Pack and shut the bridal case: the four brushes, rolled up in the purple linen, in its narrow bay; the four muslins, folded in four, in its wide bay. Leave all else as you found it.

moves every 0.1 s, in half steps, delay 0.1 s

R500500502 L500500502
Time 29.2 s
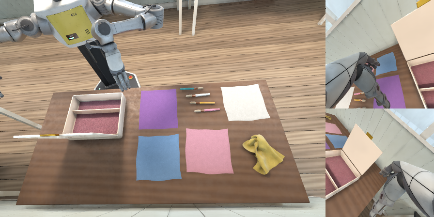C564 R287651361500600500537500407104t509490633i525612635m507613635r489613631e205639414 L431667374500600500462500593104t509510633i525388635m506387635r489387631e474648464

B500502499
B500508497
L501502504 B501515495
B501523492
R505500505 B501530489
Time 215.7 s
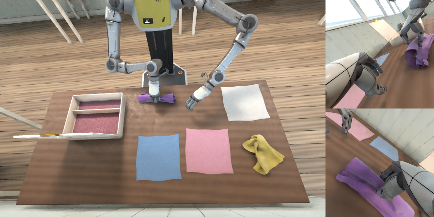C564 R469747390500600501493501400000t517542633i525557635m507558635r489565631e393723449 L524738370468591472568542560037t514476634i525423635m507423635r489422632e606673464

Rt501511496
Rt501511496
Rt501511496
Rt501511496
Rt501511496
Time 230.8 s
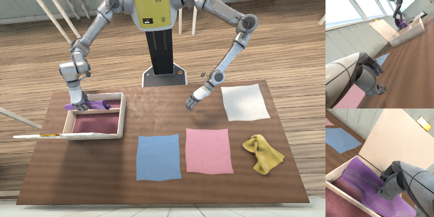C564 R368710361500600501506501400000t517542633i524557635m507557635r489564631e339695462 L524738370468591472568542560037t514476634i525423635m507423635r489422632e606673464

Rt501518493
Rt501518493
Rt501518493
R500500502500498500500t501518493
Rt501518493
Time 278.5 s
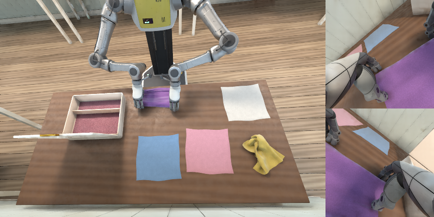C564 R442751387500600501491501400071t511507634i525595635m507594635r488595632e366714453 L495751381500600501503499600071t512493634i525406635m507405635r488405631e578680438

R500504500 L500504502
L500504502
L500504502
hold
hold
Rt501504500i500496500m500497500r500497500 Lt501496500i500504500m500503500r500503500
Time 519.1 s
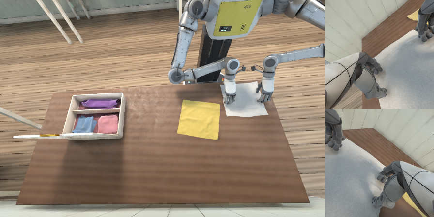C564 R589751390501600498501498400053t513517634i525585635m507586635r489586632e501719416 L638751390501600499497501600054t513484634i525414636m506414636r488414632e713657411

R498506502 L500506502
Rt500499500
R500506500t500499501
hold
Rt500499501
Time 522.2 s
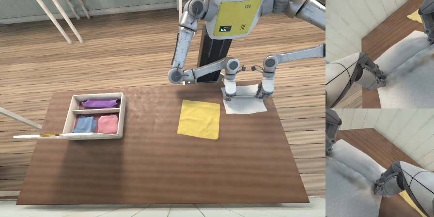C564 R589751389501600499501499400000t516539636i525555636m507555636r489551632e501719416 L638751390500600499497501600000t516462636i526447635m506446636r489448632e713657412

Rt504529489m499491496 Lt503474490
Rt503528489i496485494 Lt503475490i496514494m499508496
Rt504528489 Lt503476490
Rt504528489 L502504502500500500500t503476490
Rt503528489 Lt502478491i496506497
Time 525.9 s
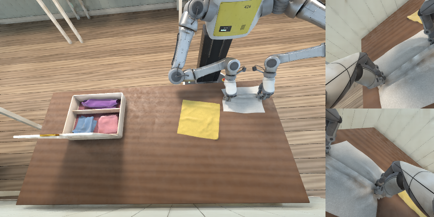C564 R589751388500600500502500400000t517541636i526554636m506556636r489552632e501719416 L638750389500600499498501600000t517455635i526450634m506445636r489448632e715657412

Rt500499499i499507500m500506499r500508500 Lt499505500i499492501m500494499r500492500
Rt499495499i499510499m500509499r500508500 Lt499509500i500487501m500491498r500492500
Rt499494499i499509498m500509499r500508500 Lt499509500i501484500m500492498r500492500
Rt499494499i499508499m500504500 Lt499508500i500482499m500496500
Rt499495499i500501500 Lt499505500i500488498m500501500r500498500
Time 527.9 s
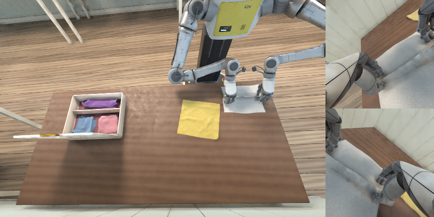C564 R589751388500600500502500400032t515527634i525575635m506575635r489575631e501719416 L638751389500600500498500600025t515469634i525429635m506428635r488428632e714657412

Li500497500m500497500r500498500
Rt500501500r500498500
Rt500505500i500497500m500499500r500495500
Rt500508499i500496499m500498499
Rt500507499 Lt500501500i500499500r500499500
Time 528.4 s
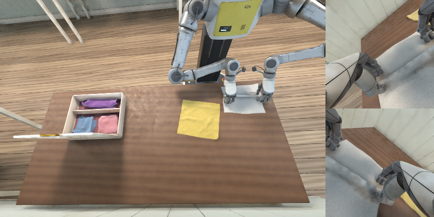C564 R589751388500600500502500400027t515530633i525573635m506574635r489571632e501719416 L638751389500600500498500600033t515474634i525425635m506425635r488424632e714657412

Rt500502500i500499500m500499500 Lt500503500i500498500m500498500r500498500
Rt499496501i500503501m500502501r500504500
Rt498491501i500506501m500504501r500507500
Rm500504501r500507500 Li500499500r500499500
Rt499494500m500503500
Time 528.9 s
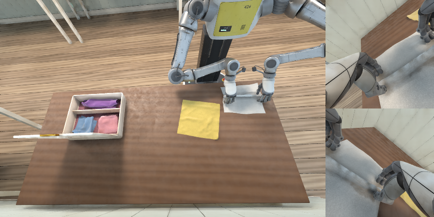C564 R589751388500600500502500400034t515526634i525576635m506576635r489577632e501719416 L638751389500600500498500600037t514476634i525423635m506423635r488422632e714657412

hold
hold
Lt500501500i500499500m500499500r500499500
Rt500497500i500503500m500503500r500503500 Lt500503500i500497500m500497500r500497500
hold
hold
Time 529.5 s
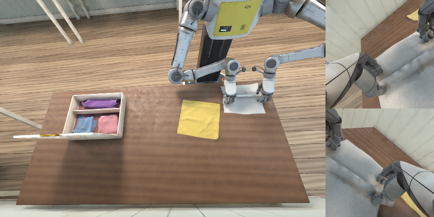C564 R589751388500600500502500400041t514522634i525579635m506580635r489580632e501719416 L638751389500600500498500600042t514478634i525420635m507421635r488419632e714657412

hold
R500498502t500499500i500501500m500501500r500501500 L500498502t500501500i500499500m500498500r500499500
R500494502 L500494502m500499500e495488495
R500490500t499497500i500503500m500503500r500503500 L498488500t500503500i500497500m500497500r500497500e495486495
R500484498t500499500i500501500m500501500r500501500 L498484500t500501500i500499500m500499500r500499500
R499482496t499496500i500504500m500504500r500503500 L500484498t499504500i500496500m500496500r500496500
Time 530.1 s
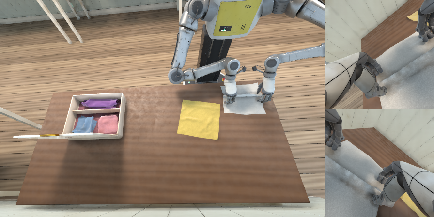C564 R589749388500600500502500400046t514520634i525582635m506582635r489583632e502718415 L638749389500600499498501600047t513480634i525418635m507418635r488417632e714655412

R499484494t500499500i500501500m500501500r500501500e502486488 L501484494t500501500i500499500m500499500r500499500
R499486494t499496500i500504500m500504500r500504500 L499484492t499504500i500496500m500496500r500496500
R499486492t500499500i500501500m500501500r500501500 L499486490t500501500i500499500m500499500r501500500
R501490492t499496500i500504500m500503500r500504500 L499490492t499504500i500496500m500496500r500497500
R501494494i500503500m500503500 L501492494r500497500
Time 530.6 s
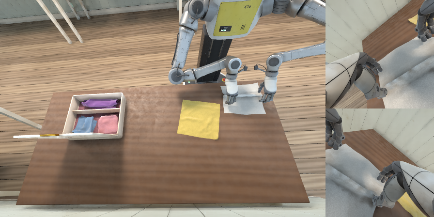C564 R589745386500600500502500400053t513517634i525585635m507586635r489586632e502716413 L638745387500600500498500600053t513484634i525415635m507414635r489414632e715652412

R500496498
hold
Rt500499500
hold
Rt500501500m500499500 Li500501500m500501500r500501500
R498502502t500501500 L498502502
R497504504i500499500r500499500 L497502504t500499500m500500501
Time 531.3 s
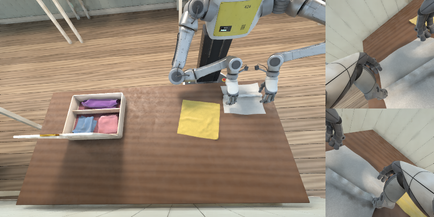C564 R589744385500600500502500400058t513514634i525588635m507588635r488588632e502715412 L638744386500600500498500600058t513486634i525412635m507412635r489411632e715650413

R499506508t500501500r500498500 L497504506r500502500
R499508510t500506500i500497500m500498500r500495500 L497508508t500493500i500503500m500501500r500505500
R499508510498500500500t500502500i500498500r500498500 L499510508t500498500i500502500m500502500r500502500
R499510510i500499500m500499500r500497500 L499510508i500501500m500501500r500503500
R499512510t500506500i500496500m500498500r500497500 L497512508498500498500t500494500i500504500m500503500r500503500
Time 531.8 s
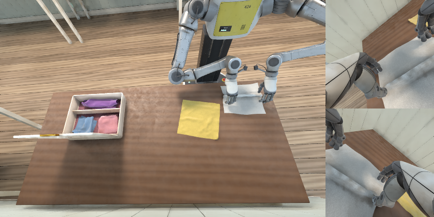C564 R588746387500600499502499400053t513517634i525586635m507586635r489585632e502716414 L638746387500600500498500600053t513483634i525415635m507413636r489415632e715653412

R499516510t500501500i500498500r500498500 L497514508t500498500i500502500
R499518508t501504500i500495500m500495500r500497500 L497516508t501496500i500505500m500505500r500503500e495512495
R499518504t500502500i500496500m500495500r500497500 L499518506t500499500i500501500m500501500r500503500e493512495
R500514502t500501500i500499500m500499500 L500516502t500493499i500504500m500502500e498508498
R498510502t500507499i500497499m500499499 L500512502t500499500i500501500m500502500e500508500
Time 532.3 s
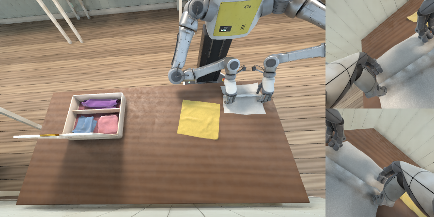C564 R588750388500600499502499400043t514521634i525580635m506581635r489580632e501718415 L637750388501600499498501600044t514478634i525419635m507417636r489420632e713656411

R499506504t500501500i500499500m500498500 Lt500497500i500502500r500502500e496502497
Rt500504500i500497500m500498500 Lt500502500i500500501m500502500r500501500
Rt500498501i500501501m500501501r500498500 Lt500501500i500501500m500502500r500499500
Ri500501500m500499500r500500499
Ri500501500m500499500
Rt500499500m500499500r500501500
R498502500 L500502502
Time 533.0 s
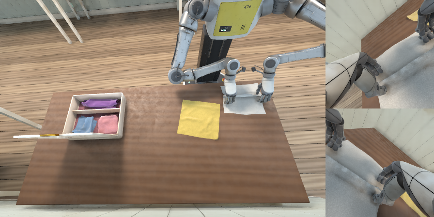C564 R588751388500600499502499400040t514523635i525579635m506579635r489580631e501718416 L637751389501600499498501600040t514477634i525421635m507421635r489420632e713656411

R498504500 L500504502
hold
R500504502 L500504502
R500504502 L500504500
R500504502 L498506500
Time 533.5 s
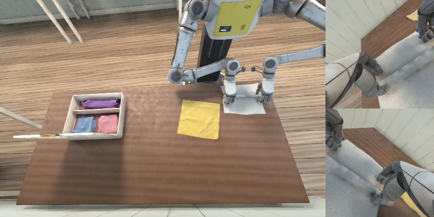C564 R588751388500600499502499400041t514523634i525579635m506579635r489580631e501719416 L637751388501600499498501600040t514478634i525422635m507421635r489420632e713657411

R500506502
Li500499500m500499500
L500506502
Rt500499500
Rt500501500m500499500r500499500 Lr500501500
R500504502t501504500i500496500m500496500r500496500 L500504502t501497500i500504500m500504500r500505500
Rt501505500i500495500m500495500r500495500 Lt501496500r500506500
Ri500495500m500495500r500495500 Li500504500m500505500r500506500
Rt501505500i500495500m500495500r500495500 L500506502t501496500i500504500m500504500r500506500
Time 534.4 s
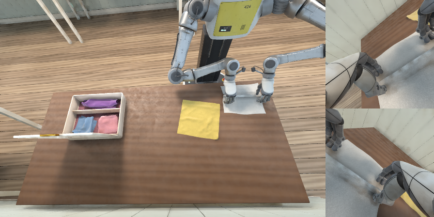C564 R588751388500600499502499400033t514526634i525575635m506575635r489575631e501719416 L637751389501600499498501600034t514475634i525425635m506425635r489426632e713657411

Ri500495500m500495500r500495500 Li500504500m500504500r500506500
Rt501505500i500495500m500495500r500495500 Lt501496500i500504500m500504500r500506500
Rt501505500i500495500m500495500r500495500 L500504502t501496500i500504500m500504500r500506500
Rt501505500i500495500m500495500r500495500 Lt501495500i500505500m500504500r500506500
Rt501505500i500495500m500495500r500495500 Lt501496500m500504500r500506500
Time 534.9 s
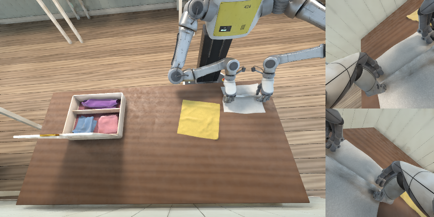C564 R588751388500600499502499400021t515530634i525567636m506567635r489567631e501719416 L637751389501600499498501600025t515472634i525430635m506431635r489435632e713657411

R500502500t501505500i500495500m500495500r500495500 L500506502t501495500i500505500m500504500r500506500
Rt501506500i500495500m500495500r500495500 Lt501495500i500505500m500504500r500506499
R500504502t501505500i500494500m500495500r500495500 Lt501495500i500505500m500504500r500506499
R500504502t501506500i500494500m500495500r500495500 L500506500t501494500i500505500m500505500r500506500
Rt501506500i500494500m500495500r500495500 Lt501494500i500505500m500505500
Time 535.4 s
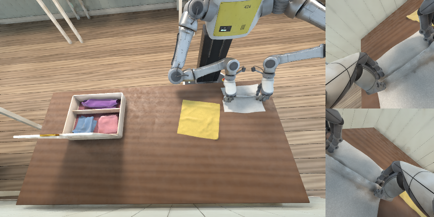C564 R588751388500600499502499400006t516537635i525559636m506559636r489559632e501719416 L637751389501600499498501600015t516468635i525437636m506437635r489444631e713657411

Rt501506500i500494500m500494500r500495500 Lt501493500i500506500m500505500r500504500
Rt501506500i500493499m500494500r500494500 Lt501492500i500506500m500505500
Rt501508499m500494499r500495500 L500504500t501492499i500507499m500505500
Rt501511497i498494498m500496498 Lt502491499i500507499m500505500r500501500
Rt503521493i497490496m499493496 Lt501492499i500506499m500505500
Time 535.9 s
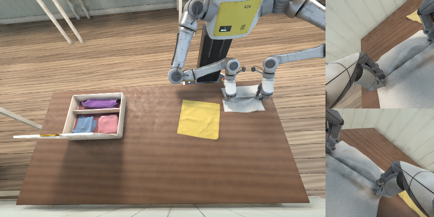C564 R588751388500600499502499400000t516539636i526554636m507555637r489552632e501719416 L637751388501600499498501600001t516462635i526444636m506445636r489448631e713657411

Rt504529489i496486494m499490495 L502506502t501494498i499503499m500501499
R498504502t503528489 Lt502484495i497508497m500504498
Rt503527490 Lt503476491i496512495m499507496
Rt503527490 L500504502t503474490i496514494m499508496
Rt503527489 L500504502t503475490
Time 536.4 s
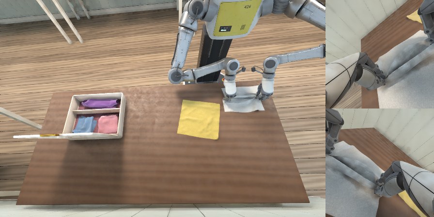C564 R588751388500600499502499400000t517541636i526553635m507555636r489551632e501719416 L637751389501600499498501600000t517459635i524445636m506446635r489449631e713657411

Rt503527489 Lt503475490m500507497
Rt503527489 Lt503476491
Rt503527489 Lt503476491
Rt503527489 Lt503476491
Rt503527489 Lt503476491
R500502500t503527489 L500502502t503476491
R500498500t503527489 L500500502t503476491
R498492502t503526489 L500494500t503476491
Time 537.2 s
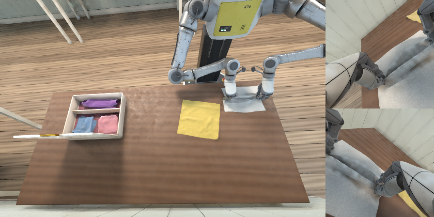C564 R588751388500600499502499400000t517541635i526553635m507555637r489551632e501719416 L637751389501600499498501600000t517458635i523444636m507446636r489449631e713657411

R498486502500502500500t503526489 L500486502502498500500t503477491
R500482500t503526490 L500482502t503477490
R500480500502500500500t503526490 L500480502t503477490
R500480500t503526490 L500480502t503477490
R500480502t503526490 L500480502502500500500t503477491
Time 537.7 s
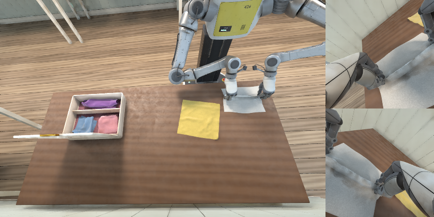C564 R588746388500600500502500400000t517541635i526553635m507555637r489551632e502718415 L637746389500600500497500600000t517457635i523444636m507446636r489449631e714654412

R500480502t503526490e503498496 L500480502t503477491e504476503
R500482500t503526490e503490490 L500480502t503477491e502476502
R500486500502500500500t503526490 L500486502t503477491e500484500
R500492500t503526490 L500492500t503477491
R500496502t503526490 L500496502t503477491
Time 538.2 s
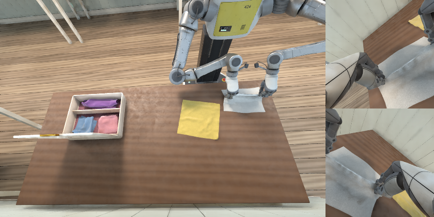C564 R588741388500600501502501400000t517541635i526553635m507555637r489551632e503716412 L638741389500600501497499600000t517457635i523444636m507446636r489449631e715649412

Rt503526490 Lt503477491
Rt503526490 Lt503477491
Rt503526490 Lt503477491
Rt503526490 Lt503477491
Rt503526490 Lt503477491e511520510
Rt503526490 Lt503477491e523544523
Rt503526490 L500502502t503477491e532558533
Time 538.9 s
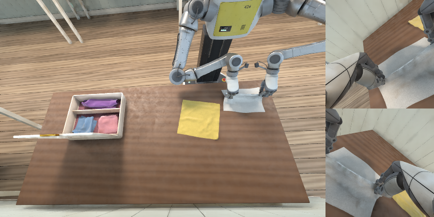C564 R588741388500600501502501400000t517541635i526553635m507555637r489551632e503716412 L638741389500600501497499600000t517457635i523444636m507446636r489449631e716650413

Rt503526490 L500502502500500502500t503477491e527564536
Rt503526490 Lt503477491e523568538
Rt503526490 Lt503477491e519568537
Rt503526490 Lt503477491e513564534
Rt503526490 Lt503477491e509568536
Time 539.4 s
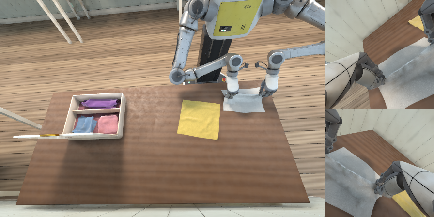C564 R588741388500600501502501400000t517541635i526553635m507555637r489551632e503716412 L638741389500600502497498600000t517457635i523444636m507446636r489449631e723670424

R500498502t503526490 L492500501498502500500t503477491e504590543
R500494500t503526490 L490494501t503477491e493630562
R500486500t503526490 L492486499498502500500t503477491e470672585
R498480502t503526490 L500478500498500500500t503477491e433704604
R498474502t503526490 L508476501t503477491e404684594
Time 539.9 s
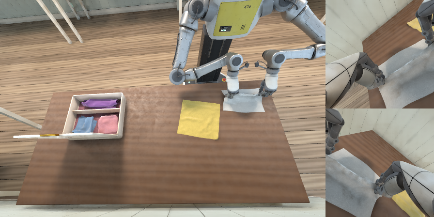C564 R589738388500600501502501400000t517541635i526553635m507555637r489551632e504715411 L636738388499600502499498600000t517457635i523444636m507446636r489449631e717709443

R500464498t503526490 L506468501t503477490e367664570
R501452496t503526490e507462467 L498452498t502477490e321646540
R497444494t503526490e495428449 L497452495498498498500t502477490e340594506
R493438489t503526490e490414444 L496470497t502477491e417534486
R495452489t503526490e491434460 Lt502477491e476506487
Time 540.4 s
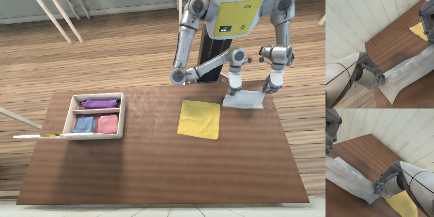C564 R588726386500600501502501400000t517542635i526553635m507554636r489551632e504702401 L638728387498600502498498600000t517457635i523443636m507446636r489449631e684738453

R501478496t503526490e496470483 L498498500t502477491
Rt503526490 Lt502477491
R498500502t503526490 L496500501500500498500t502477491
Rt503526490 Lt502477490
Rt503526490i495486494 Lt502477490
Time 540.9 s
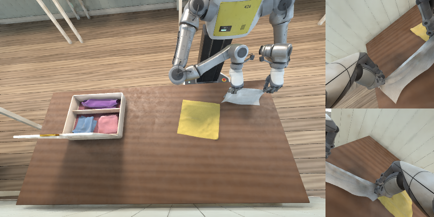C564 R588721385500600501502501400000t517542635i526553635m507554637r489551632e504698399 L637727387500600501498499600000t517457635i523443636m507446636r489449631e683738452

Rt503526490 Lt502477490
Rt503526490 Lt502477491 B500499500
Rt503526489 Lt502477491 B500493500
Rt503526489 Lt502477491 B500483500
Rt503526489 L496500501t502477491 B500473500
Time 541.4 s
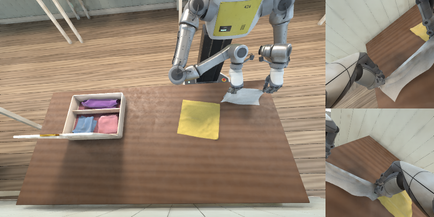C564 R586721385499600501502501400000t517542635i527553635m507554637r489551632e500698399 L636727387500600501498499600000t517457635i523443636m507446636r489449631e679738452

Rt503526490 Lt502477490 B500464500
Rt503526490 Lt502477490 B500455500
Rt503526490 Lt502477490 B500448500
Rt503526489 Lt502477491 B500443500
Rt503526489 Lt502477491 B500438500
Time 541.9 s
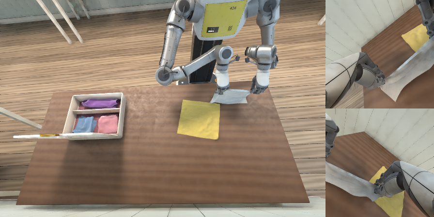C564 R562721384500600501502501400000t517542635i527553635m507554637r489551632e475698398 L612727386500600501498499600000t517457635i523443636m507446636r489449631e654738452

Rt503526489 Lt502477491 B500434499
Rt503526490 Lt502477491 B500433499
Rt503526490 Lt502477490 B500433500
Rt503526490 Lt502477490 B500434500
Rt503526489 Lt502477490 B500437500
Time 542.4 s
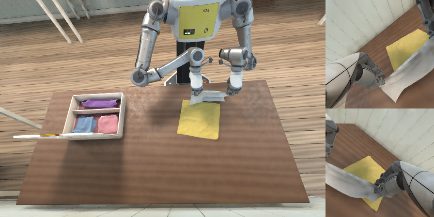C564 R526721383500600501502501400000t517542635i527553635m507554637r489551632e438698398 L575727385500600501498499600000t517457635i523443636m507446636r489449631e617738450

Rt503526489 Lt502477491 B500441500
Rt503526489 Lt502477491 B500447500
Rt503526490 Lt502477491 B500454499
R504500503t503526490 Lt502477491 B499462499
Rt503526490 Lt502477490 B499471500
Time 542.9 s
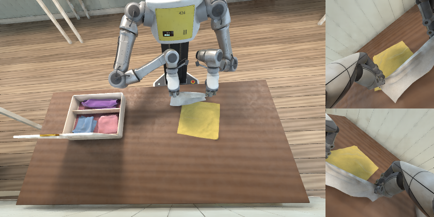C564 R496721383500600501501501400000t517542635i526553635m507554637r489551632e410698397 L545727385500600501498499600000t517457635i523443636m507446636r489449631e590738450

Rt503526489 Lt502477490 B500481500
Rt503526489 Lt502477490 B500491500
Rt503526489 L504502501500500502500t502477491
Rt503526490 Lt502477491
Rt503526490 Lt502477491
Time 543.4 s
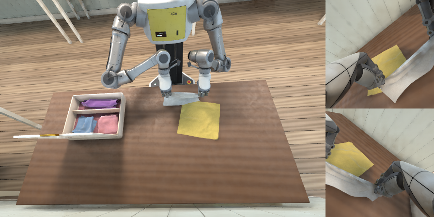C564 R489721383500600501502501400000t517542635i526553635m507554637r489551632e405698397 L539727385500600501498499600000t517457635i523443636m507446636r489449631e585738450

Rt503526490 Lt502477491
Rt503526489 Lt502477490
Rt503526489 Lt502477490
Rt503526489 Lt502477490
Rt503526490 Lt502477491
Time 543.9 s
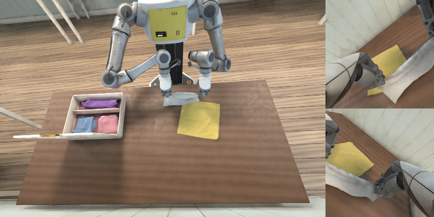C564 R489721383500600501502501400000t517542635i526553635m507554637r489551632e405698397 L539727385499600501498499600000t517457635i523443636m507446636r489449631e585738450

Rt503526490 Lt502477491
Rt503526490 Lt502477491
Rt503526489 Lt502477491
R500500500t503526489 L500500500t502477490
R499498496t503526489e495486493 L499496496t502477490e510492489
